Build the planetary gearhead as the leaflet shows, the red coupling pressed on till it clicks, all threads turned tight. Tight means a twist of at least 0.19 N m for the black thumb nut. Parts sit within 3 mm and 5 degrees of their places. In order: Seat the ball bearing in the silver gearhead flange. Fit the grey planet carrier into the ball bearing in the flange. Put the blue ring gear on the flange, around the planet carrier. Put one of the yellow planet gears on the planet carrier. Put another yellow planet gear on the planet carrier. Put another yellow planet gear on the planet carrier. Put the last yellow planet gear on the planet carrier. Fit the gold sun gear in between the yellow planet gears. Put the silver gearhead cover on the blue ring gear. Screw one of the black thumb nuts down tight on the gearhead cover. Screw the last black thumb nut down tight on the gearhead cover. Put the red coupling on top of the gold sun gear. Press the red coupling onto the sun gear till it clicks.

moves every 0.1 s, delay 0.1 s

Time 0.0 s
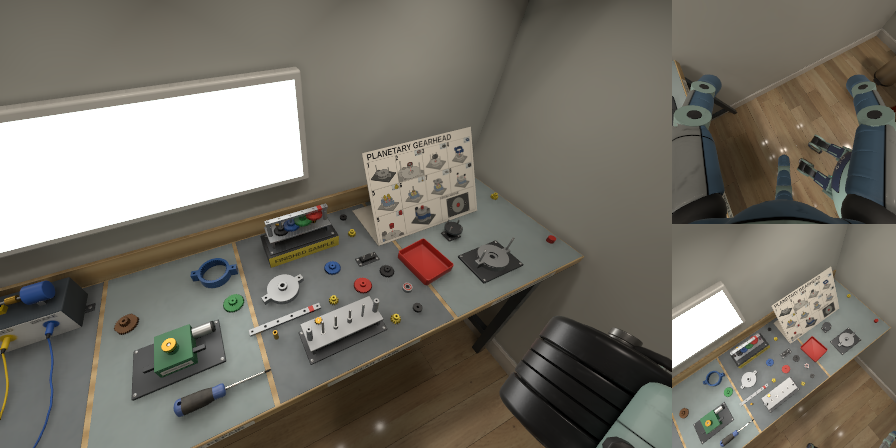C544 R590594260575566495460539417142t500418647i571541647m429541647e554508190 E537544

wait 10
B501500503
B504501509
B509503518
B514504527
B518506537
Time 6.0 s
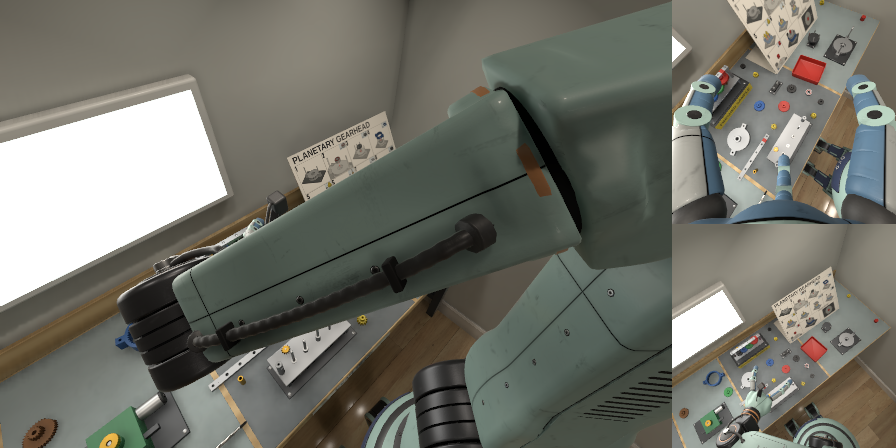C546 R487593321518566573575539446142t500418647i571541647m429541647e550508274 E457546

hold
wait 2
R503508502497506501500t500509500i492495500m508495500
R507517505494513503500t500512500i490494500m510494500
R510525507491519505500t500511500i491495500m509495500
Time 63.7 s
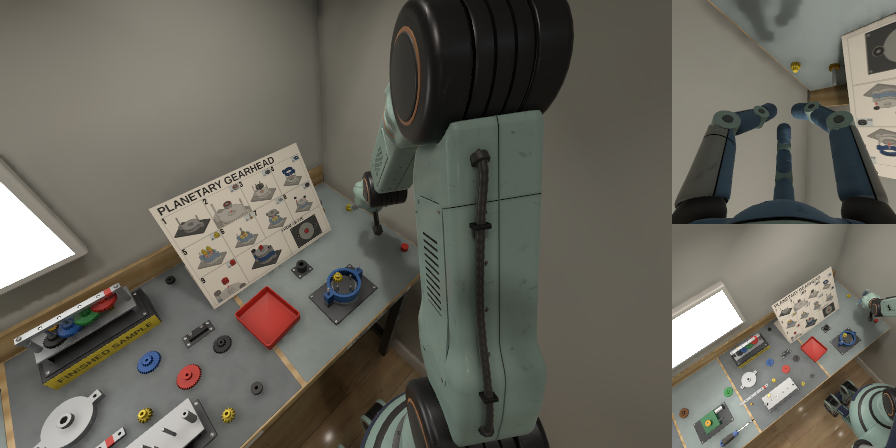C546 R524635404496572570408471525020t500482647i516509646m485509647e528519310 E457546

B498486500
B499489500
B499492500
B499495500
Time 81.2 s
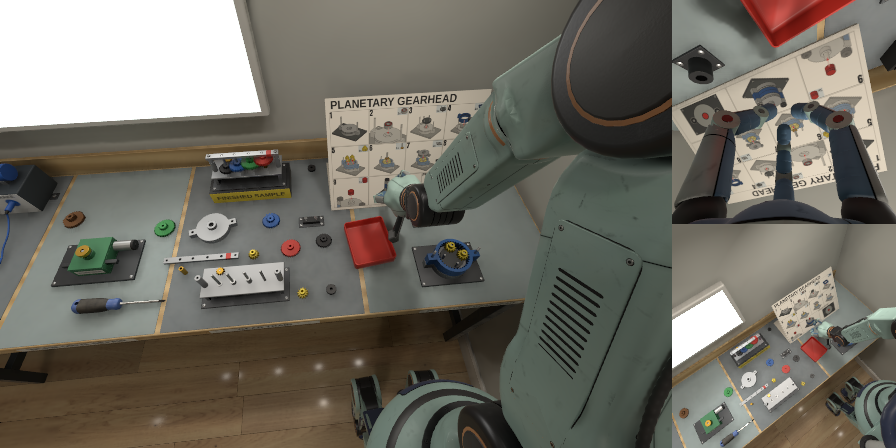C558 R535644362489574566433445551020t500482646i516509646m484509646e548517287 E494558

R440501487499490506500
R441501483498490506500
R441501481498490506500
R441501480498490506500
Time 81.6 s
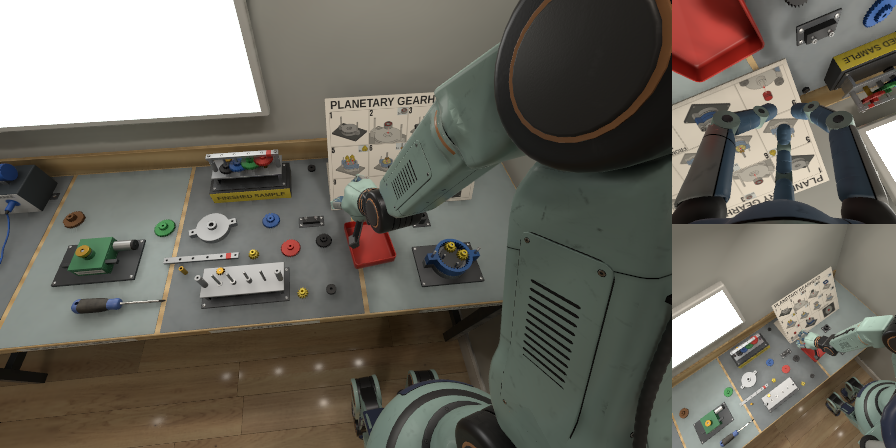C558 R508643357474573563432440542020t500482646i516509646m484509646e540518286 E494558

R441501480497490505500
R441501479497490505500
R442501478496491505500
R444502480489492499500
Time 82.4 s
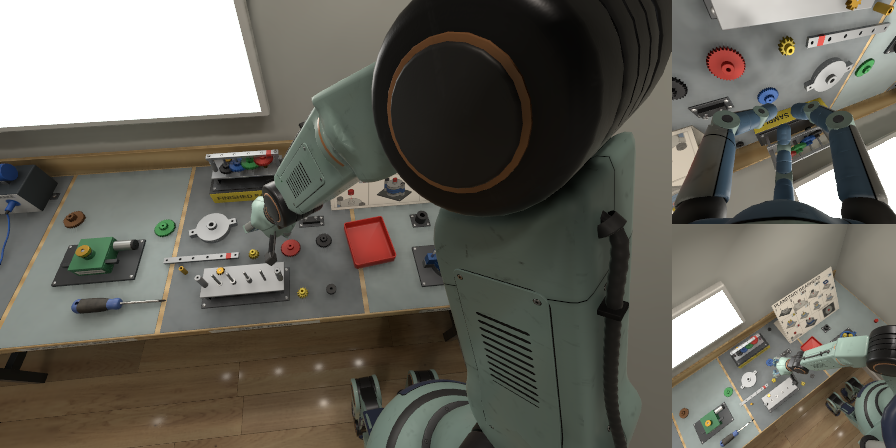C558 R460645340464588530421454541020t500482646i516509646m484509646e522522285 E494558

R470529490482497474500
R482530493489498480500
R493525497495499490500
R500517500498499496500
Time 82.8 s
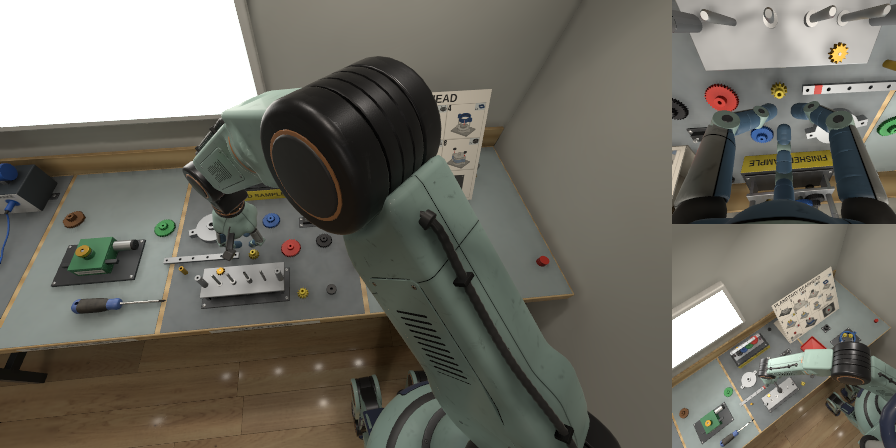C558 R448656335496600503411496545020t500482646i516509646m484509646e505539291 E494558

R500511500499499499500
R499505500
R500502500
hold
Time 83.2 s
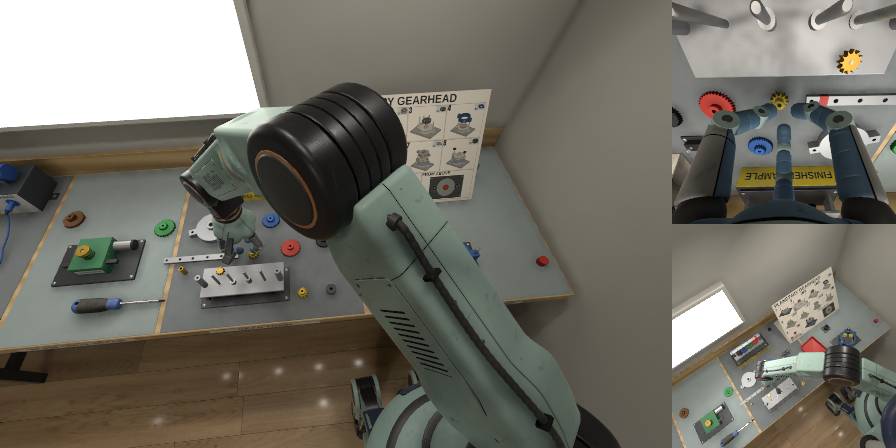C558 R447661335500600500410500544020t500482646i516509646m484509646e501544294 E494558

hold
hold
R503507500500501500500
R506514499500502500500
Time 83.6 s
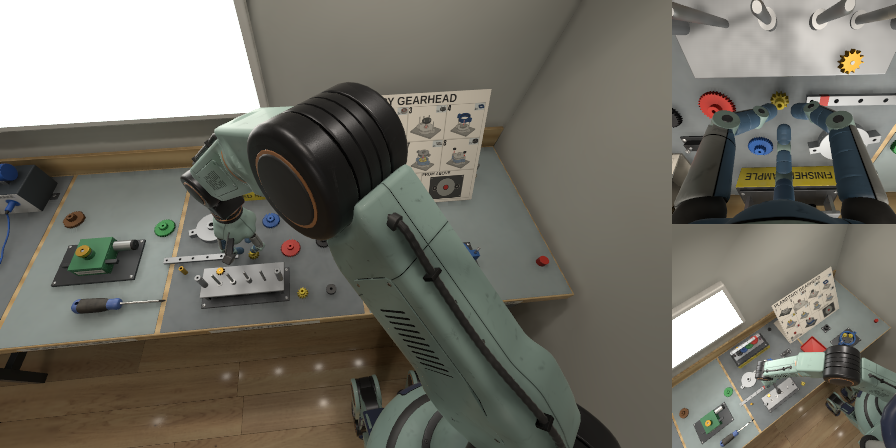C558 R448661335500600500410500544020t500482646i516509646m484509646e501544294 E494558

R505517499
R502516500
R500510500
hold
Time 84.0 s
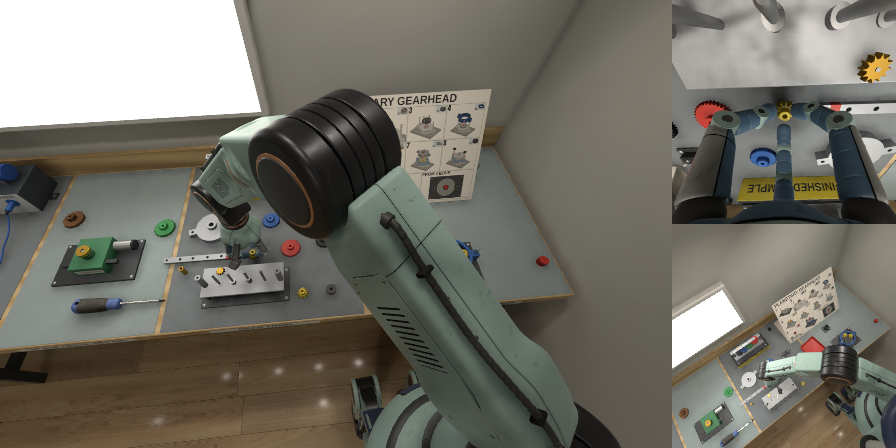C558 R449668334500600500411500545020t500482646i516509646m484509646e500547295 E494558

hold
Rt500504500i496498500m503498500
hold
Rt500504500i496498500m503498500
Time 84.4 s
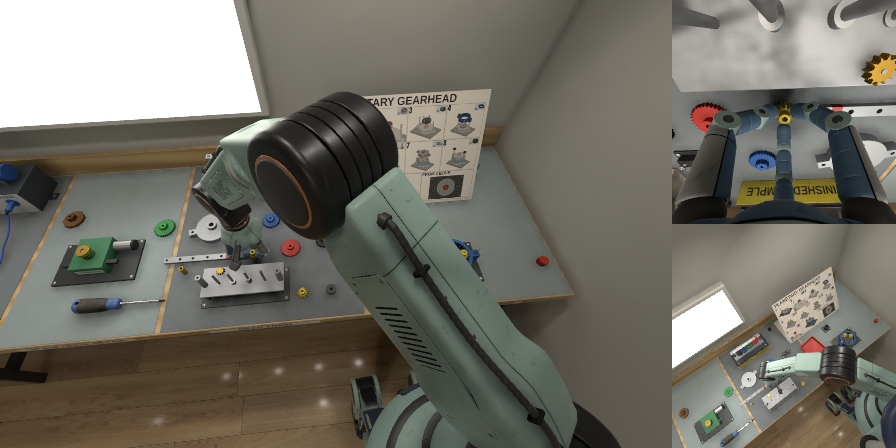C558 R449669334500600500411500545017t500484646i514508646m485508646e500547295 E494558

Rt500504500i496498500m504498500
Rt500505500i501500500m500501500
Rt500500499i499499499m501500499
Rt500504497i493496496m506496496
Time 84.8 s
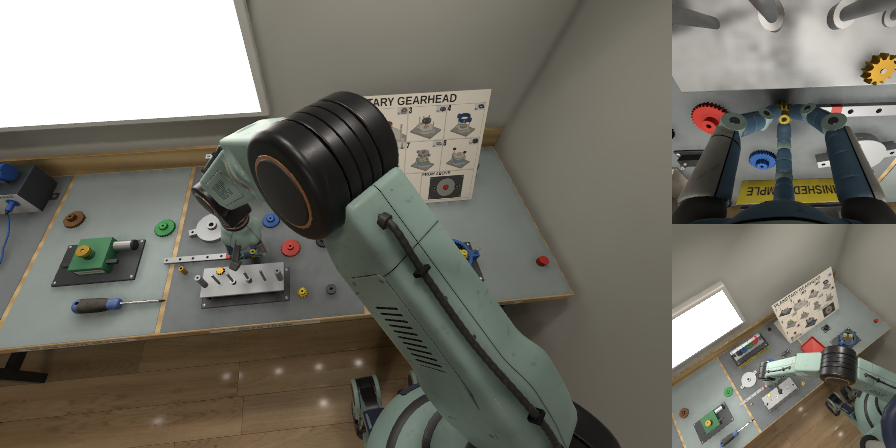C558 R449669334500600500411500545013t500488647i513508647m486508647e500547295 E494558

Rt500507496i488492494m511493494
Rt500510495i485491491m514492492
hold
hold
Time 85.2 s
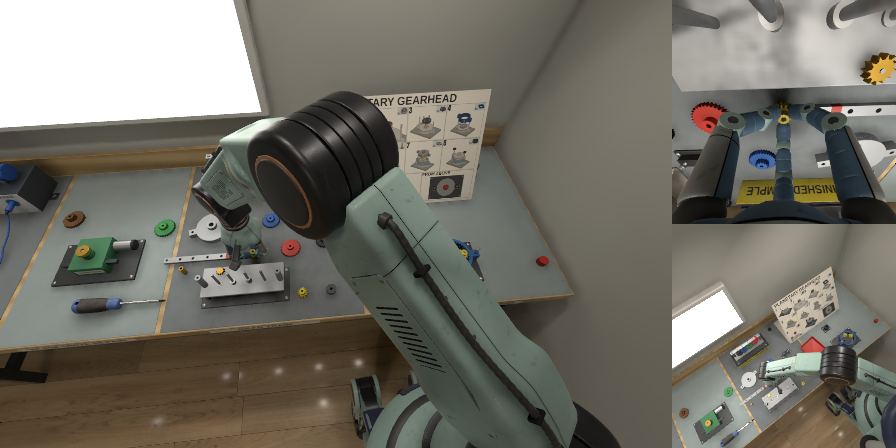C558 R449668334500600500411500545012t500487646i512507647m487507646e500547295 E494558

Ri486492492m512494494
Rt500510495i489494494
hold
hold
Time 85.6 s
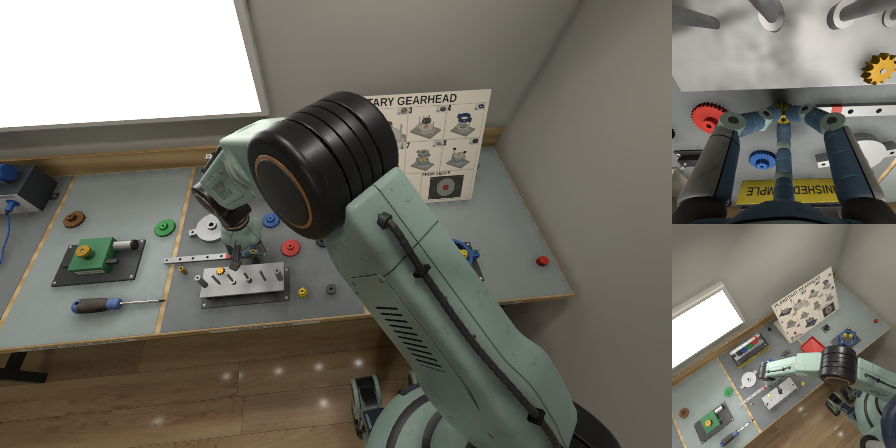C558 R449669334500600500411500545008t500488646i510505645m489506645e500547295 E494558

R500487500
R501472500502500503500i489495494m512492493
R504460499507498514500
R508456498512497524500
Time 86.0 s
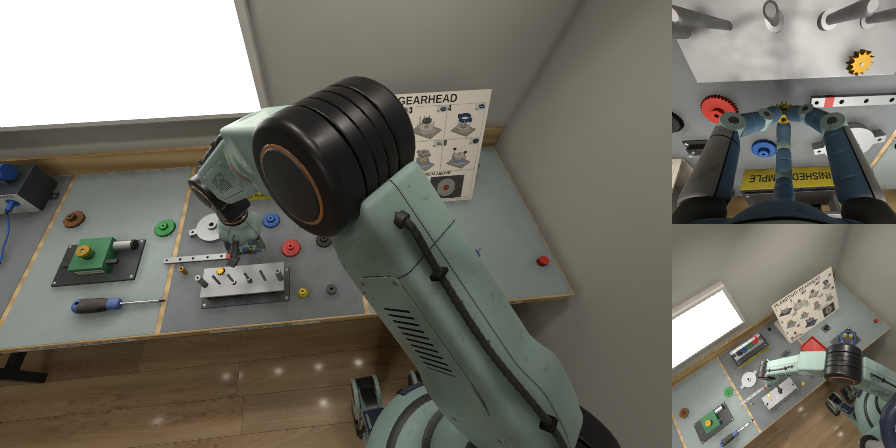C558 R450661334495600503411494545008t500488646i510505645m488506645e503543293 E494558

R513457498518498525500
R516461498523499524500
R524464496525499521500
R536467496525499516500
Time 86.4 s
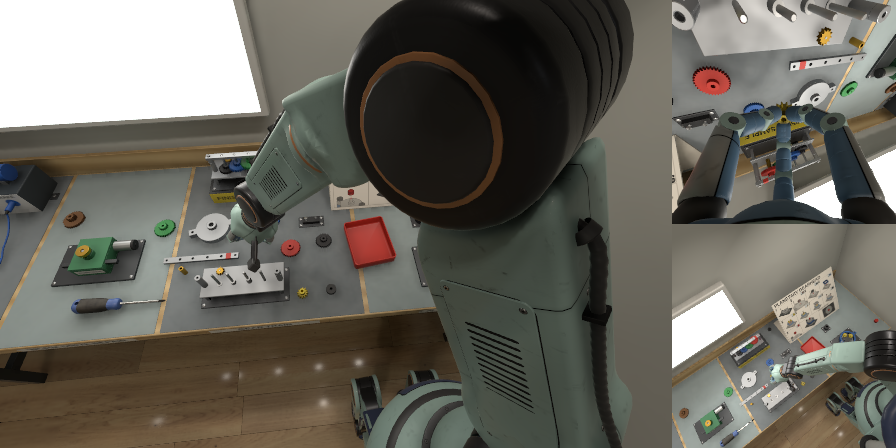C558 R455642334459586530420450533008t500488646i510505645m488506645e520522283 E494558

R548476496518499506500
R556486496511499496500
R559495497505498489500
R561499497501498486500
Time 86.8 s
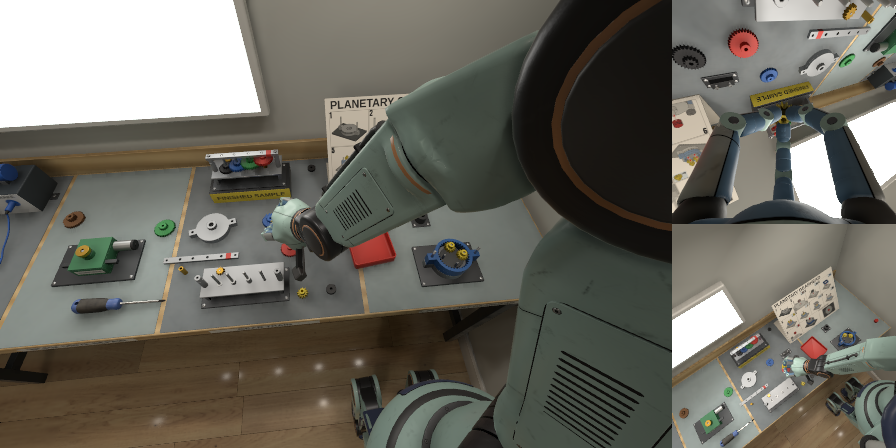C558 R476633333454574549422440518008t500488646i510505645m488506645e535512273 E494558

R561500497498499485500t500510495i490495495m512492493
R561501498497498483500
R562501498495497482500
R562500498493498483500
